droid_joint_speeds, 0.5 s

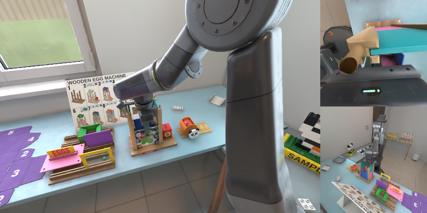R joints -30 29 88 0 63 -60, 496 174 876, 0 0 -100, 100 -1 0, 3. Torso joints 330. Base. Camera 21 242 1303, 81 -22 -54, -29 -96 -3

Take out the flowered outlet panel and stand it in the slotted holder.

[0.00, -0.15, -0.17, 0.00, 0.32, 0.00, 1.00, 0.000, 0.000, 0.000, 0.000]
